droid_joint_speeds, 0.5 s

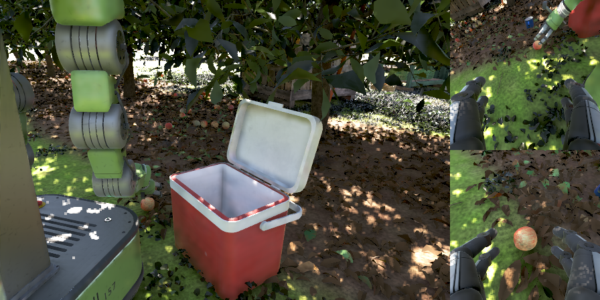R joints -20 -5 16 63 16 -32 87, 557 -2 105, 65 31 -69, 43 -90 0, 92, tips 18 -54 146, 18 55 147, -18 54 147, -18 -55 147. L joints 87 -46 45 89 107 -142 17, 271 319 250, 72 -39 -58, -63 -72 -30, 126, tips 18 74 147, 18 -74 147, -18 -74 147, -18 74 147. Torso joints 139. Camera -481 -642 741, 91 25 -34, 27 -96 2

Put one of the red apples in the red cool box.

[-0.01, 0.59, -0.41, -0.67, 0.11, 0.55, -0.41, 0.49, 0.000, 0.012, 0.000, 0.000, -0.023, 0.000, 0.000, -0.022, 0.000, 0.000, 0.022, 0.000, 0.00, 0.00, 0.00, 0.00, 0.00, 0.00, 0.00, 0.00, 0.000, 0.000, 0.000, 0.000, 0.000, 0.000, 0.000, 0.000, 0.000, 0.000, 0.000, 0.000, 0.000]
